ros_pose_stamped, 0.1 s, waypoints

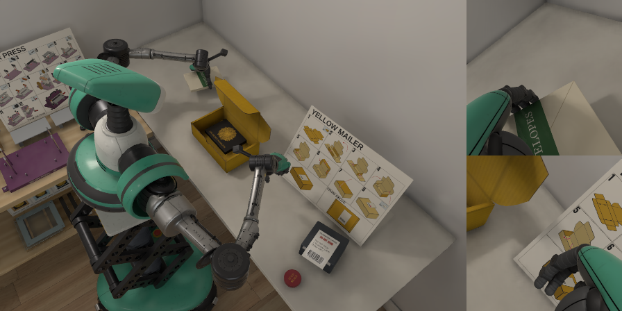R 450 -241 933, -1 0 -100, 93 38 -1, 32, tips 14 23 124, 24 70 126, 6 70 125, -10 40 66, -21 38 59. L 555 380 867, 15 -7 -99, -19 -98 4, 96, tips 10 8 123, 21 -119 116, 4 -120 118, -12 -120 113, -28 -114 95. Base. Camera -84 -833 2061, 33 52 -79, 84 -55 -1
right_pose: {position: {x: 0.4502, y: -0.2412, z: 0.9329}, orientation: {x: -0.559, y: -0.829, z: 0.001, w: 0.004}}
right_gripper: {position: 0.0320}
right_thumb: {thumb_x: 0.0144, thumb_y: 0.0231, thumb_z: 0.1243}
right_index: {index_x: 0.0240, index_y: 0.0700, index_z: 0.1256}
right_middle: {middle_x: 0.0060, middle_y: 0.0702, middle_z: 0.1250}
right_ring: {ring_x: -0.0098, ring_y: 0.0404, ring_z: 0.0661}
right_little: {little_x: -0.0212, little_y: 0.0385, little_z: 0.0592}
left_pose: {position: {x: 0.5546, y: 0.3804, z: 0.8666}, orientation: {x: 0.992, y: -0.092, z: 0.079, w: 0.026}}
left_gripper: {position: 0.0960}
left_thumb: {thumb_x: 0.0098, thumb_y: 0.0083, thumb_z: 0.1233}
left_index: {index_x: 0.0214, index_y: -0.1190, index_z: 0.1162}
left_middle: {middle_x: 0.0043, middle_y: -0.1197, middle_z: 0.1176}
left_ring: {ring_x: -0.0117, ring_y: -0.1196, ring_z: 0.1133}
left_little: {little_x: -0.0276, little_y: -0.1144, little_z: 0.0947}
base: {forward: 0.0000, left: 0.0000, turn_left: 0.000}

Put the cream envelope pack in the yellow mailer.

right_pose: {position: {x: 0.4499, y: -0.2411, z: 0.9331}, orientation: {x: -0.559, y: -0.829, z: 0.003, w: 0.005}}
right_gripper: {position: 0.0318}
right_thumb: {thumb_x: 0.0145, thumb_y: 0.0231, thumb_z: 0.1244}
right_index: {index_x: 0.0231, index_y: 0.0703, index_z: 0.1256}
right_middle: {middle_x: 0.0060, middle_y: 0.0699, middle_z: 0.1250}
right_ring: {ring_x: -0.0099, ring_y: 0.0404, ring_z: 0.0662}
right_little: {little_x: -0.0210, little_y: 0.0385, little_z: 0.0593}
left_pose: {position: {x: 0.4752, y: 0.3401, z: 0.8931}, orientation: {x: 0.993, y: -0.087, z: 0.078, w: 0.025}}
left_thumb: {thumb_x: 0.0094, thumb_y: 0.0024, thumb_z: 0.1248}
left_index: {index_x: 0.0212, index_y: -0.1169, index_z: 0.1172}
left_middle: {middle_x: 0.0043, middle_y: -0.1186, middle_z: 0.1180}
left_ring: {ring_x: -0.0113, ring_y: -0.1179, ring_z: 0.1140}
left_little: {little_x: -0.0278, little_y: -0.1159, little_z: 0.0940}
base: {forward: -0.0004, left: 0.0003, turn_left: 0.000}
